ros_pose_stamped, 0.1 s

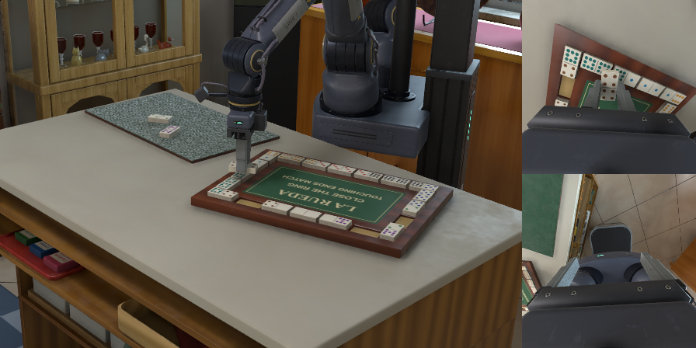R 309 3 316, 0 0 -100, 0 -100 0, 110. L 151 656 65, 0 -1 -100, 18 -98 1, 27. Base. Camera -448 2178 713, 32 -87 -38, -93 -35 3
right_pose: {position: {x: 0.3086, y: 0.0034, z: 0.3162}, orientation: {x: 1.000, y: 0.000, z: -0.001, w: 0.000}}
right_gripper: {position: 0.1100}
left_pose: {position: {x: 0.1510, y: 0.6559, z: 0.0650}, orientation: {x: 0.996, y: 0.092, z: -0.001, w: 0.004}}
left_gripper: {position: 0.0267}
base: {forward: 0.0000, left: 0.0000, turn_left: 0.000}

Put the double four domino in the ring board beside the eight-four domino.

right_pose: {position: {x: 0.3088, y: 0.0035, z: 0.3161}, orientation: {x: 1.000, y: 0.000, z: -0.001, w: 0.000}}
left_pose: {position: {x: 0.1249, y: 0.7025, z: 0.0629}, orientation: {x: 1.000, y: 0.005, z: -0.001, w: 0.000}}
left_gripper: {position: 0.0147}
